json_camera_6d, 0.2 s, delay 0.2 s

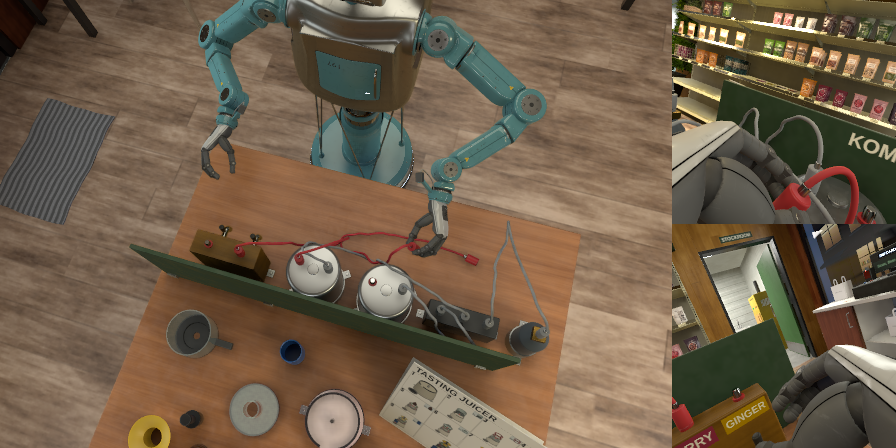R -328 -153 1568, 34 94 8, -91 35 -23, 31, tips 15 24 124, 21 70 125, 4 70 126. L 210 61 1438, -67 66 34, -52 -74 43, 17, tips 15 -31 124, 22 -62 125, 6 -64 125. Base. Camera 2409, -5 -32 -94
{"right": {"position": [-0.328, -0.153, 1.568], "rotation": [0.243, -0.002, -0.970, -0.907, 0.353, -0.229], "gripper": 0.031, "thumb": [0.015, 0.024, 0.124], "index": [0.021, 0.070, 0.125], "middle": [0.004, 0.070, 0.126]}, "left": {"position": [0.210, 0.061, 1.438], "rotation": [-0.536, -0.117, -0.836, -0.515, -0.739, 0.433], "gripper": 0.017, "thumb": [0.015, -0.031, 0.124], "index": [0.022, -0.062, 0.125], "middle": [0.006, -0.064, 0.125]}, "base": [0.000, 0.000, 0.000]}

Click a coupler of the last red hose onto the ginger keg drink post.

{"right": {"position": [-0.328, -0.153, 1.568], "rotation": [0.243, -0.003, -0.970, -0.907, 0.354, -0.228], "gripper": 0.031, "thumb": [0.016, 0.024, 0.124], "index": [0.021, 0.071, 0.125], "middle": [0.004, 0.071, 0.125]}, "left": {"position": [0.163, 0.079, 1.417], "rotation": [-0.269, -0.160, -0.950, -0.653, -0.694, 0.302], "gripper": 0.002, "thumb": [0.022, -0.078, 0.095], "index": [0.019, -0.028, 0.107], "middle": [0.005, -0.046, 0.117]}, "base": [0.000, 0.000, 0.000]}
